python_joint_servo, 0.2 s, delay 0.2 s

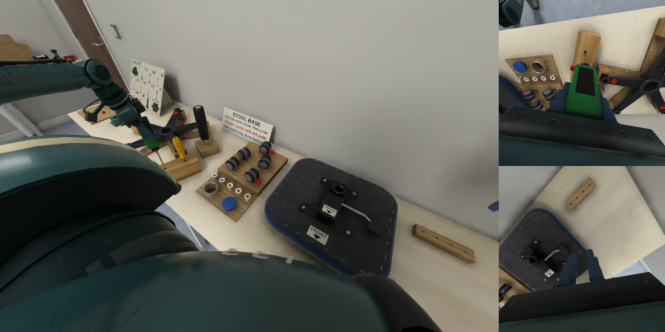R joints 90 46 -75 95 -95 103 -104, 503 -243 313, 10 -5 -99, -47 -88 -1, 20. L joints 58 114 -71 91 114 -68 -45, 279 631 247, 25 -9 -96, 34 94 0, 42. Torso joints 410. Base. Head 37 46. Camera 94 49 589, 56 42 -72, 60 -80 0
right.servo_j([1.577, 0.808, -1.312, 1.663, -1.653, 1.801, -1.820])
right.gripper.move(0.020)
left.servo_j([1.008, 1.994, -1.236, 1.588, 1.988, -1.188, -0.791])
left.gripper.move(0.042)
torso.move(0.410)
base.move(0.000, 0.000, 0.000)
head.move(0.643, 0.798)

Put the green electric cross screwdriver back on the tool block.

right.servo_j([1.576, 0.810, -1.312, 1.664, -1.653, 1.800, -1.820])
left.servo_j([1.009, 1.985, -1.291, 1.587, 1.998, -1.133, -0.809])
left.gripper.move(0.030)
